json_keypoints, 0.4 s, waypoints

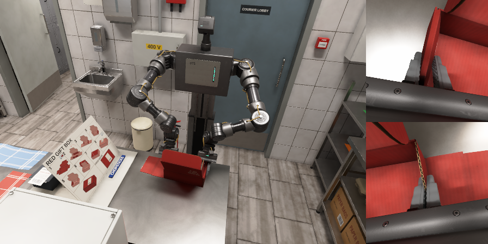R 558 -116 917, 56 1 -83, 1 -100 0, 2. L 555 113 924, 55 -2 -84, -2 -100 2, 21. Base. Camera 1516 159 1930, -81 -16 -57, -21 98 4
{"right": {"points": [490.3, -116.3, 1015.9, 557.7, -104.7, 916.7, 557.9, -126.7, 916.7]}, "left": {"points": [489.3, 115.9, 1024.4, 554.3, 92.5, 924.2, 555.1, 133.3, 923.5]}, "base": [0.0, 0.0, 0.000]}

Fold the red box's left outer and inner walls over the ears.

{"right": {"points": [490.8, -116.0, 1014.2, 557.6, -105.2, 914.6, 557.8, -125.2, 914.5]}, "left": {"points": [491.7, 117.0, 1020.1, 556.9, 102.8, 919.3, 557.1, 131.8, 919.5]}, "base": [0.1, 0.0, 0.000]}
